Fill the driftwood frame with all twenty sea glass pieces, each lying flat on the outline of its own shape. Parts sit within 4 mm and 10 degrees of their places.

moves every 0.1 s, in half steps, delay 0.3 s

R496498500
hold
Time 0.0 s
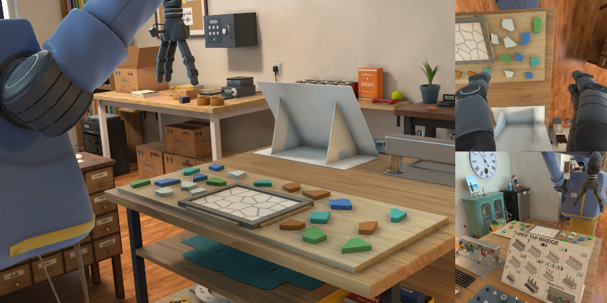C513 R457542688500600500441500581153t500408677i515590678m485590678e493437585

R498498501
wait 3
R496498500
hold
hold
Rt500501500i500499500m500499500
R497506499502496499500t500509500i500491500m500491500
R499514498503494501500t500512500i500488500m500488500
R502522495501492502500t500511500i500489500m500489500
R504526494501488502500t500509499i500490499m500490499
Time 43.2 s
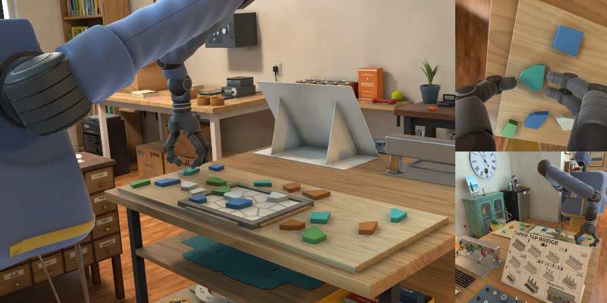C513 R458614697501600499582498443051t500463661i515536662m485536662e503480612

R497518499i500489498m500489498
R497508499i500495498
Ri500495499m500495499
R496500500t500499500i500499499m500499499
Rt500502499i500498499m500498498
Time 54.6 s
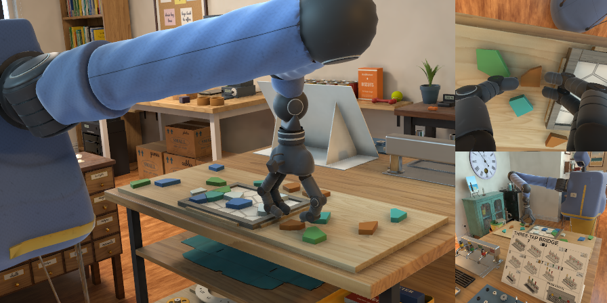C513 R529614562498600502427497568043t500467659i515532660m485531660e536502457

R496510502
R496522502t500505500i500495500m500495500
R498516501i500497500m500497500
R498506501t500503499i500498499m500498499
Rt500502500i500497500m500497500
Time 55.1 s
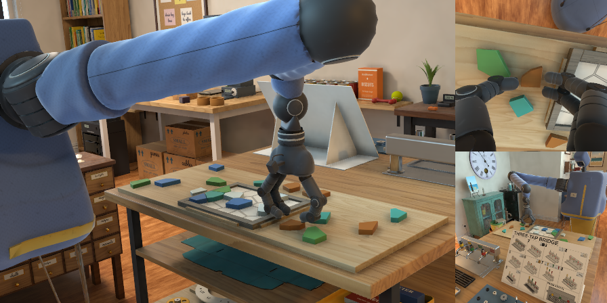C513 R529615562498600502427498568042t500467659i515532660m485531660e537503458

Rt500503500i500495500m500495500
R497498499
Rt500500499i500500499m500499499
R497498499t500502498i500498498m500498498
Rt500503498i500497498m500497498
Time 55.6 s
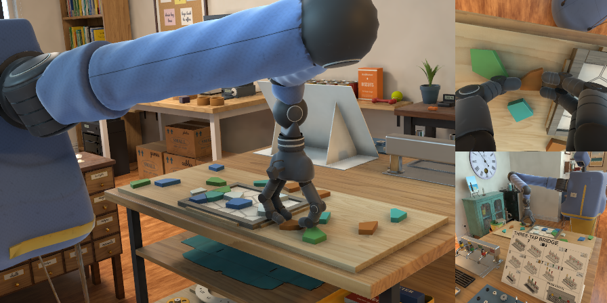C513 R529618562499600501427498568034t500471659i515527661m485527661e537504458

R498496501t500504498
R496490502t500505498i500496499m500496499
R496476502
R496462502500494500500
R491454504500474500500e493480494
R485456509500452500500e495474504
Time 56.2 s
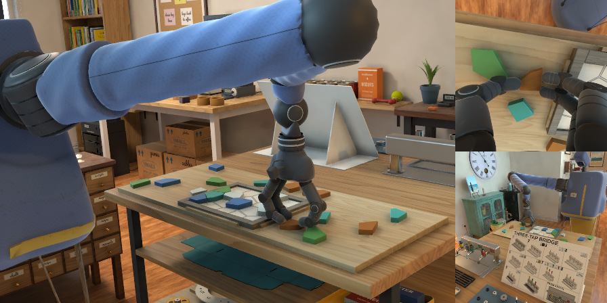C513 R529617562498600501427498568034t500471658i515527660m485527660e537504458

R478472515499428498500e502482514
R475490516500410500500e506490522
R473498517498404501500e510496522
R473498517500404500500e508496523
R471498518500404500500e507490525
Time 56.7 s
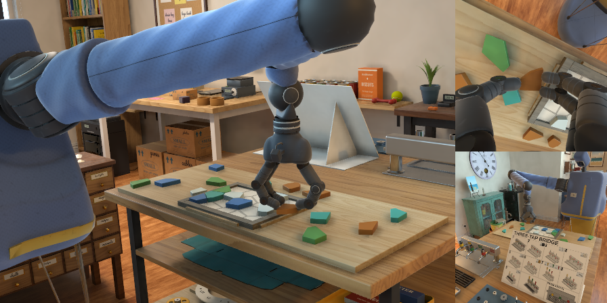C513 R526608563499600501407498538034t500471658i515527660m485527660e536498459

R470496516500404500500e507490523
R473496517500402500500e507492523
R473496517500402500500e507496521
R472498515500404500500e507494523
R472498515500404500500e506492522
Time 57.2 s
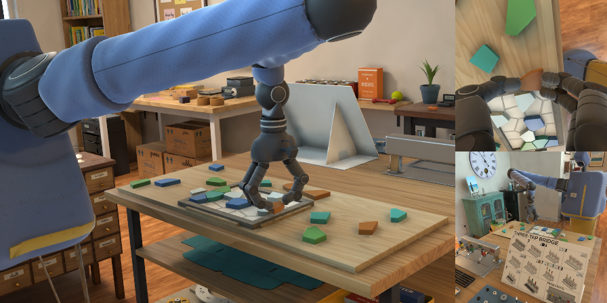C513 R519608568499600499415498448034t500471658i515527660m485527660e539495468

R473496517501404502500e503492521
R471496518501402502500e504496522
R470496516500402500500e506496522
R472500515500406500500e506496522
R477510513500424500500e506504517
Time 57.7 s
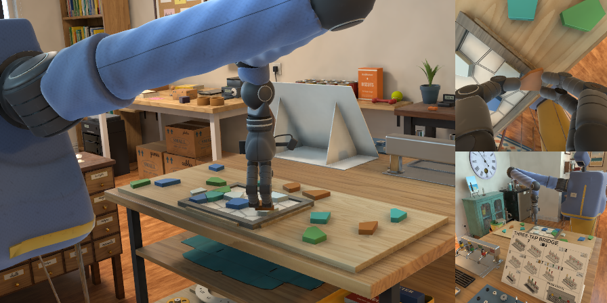C513 R513608572500600498492498400034t500471658i515527660m485527660e541491476

R485518509500446500500e508512512
R491512504501472502500
hold
R496496500502500499500
hold
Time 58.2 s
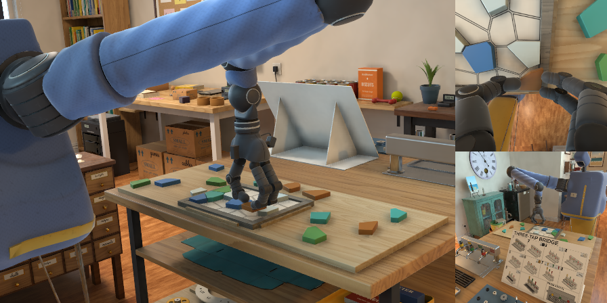C513 R507611576501600498565498424034t500471658i515527660m485527660e543490484

hold
R497502499
R497508499
R497514499
R497520499t500504499i500497499
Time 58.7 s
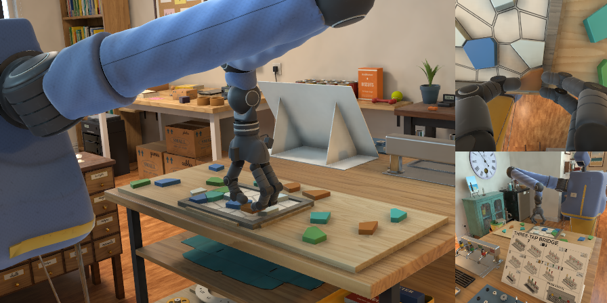C513 R506611576501600499568499426034t500471658i515527660m485527660e543491484

R496516502t500501500i500499500m500499500
R496508502t500499500i500501500m500501500
Rt500498500i500503500m500503500
Rt500497500
Rt500498500m500503500
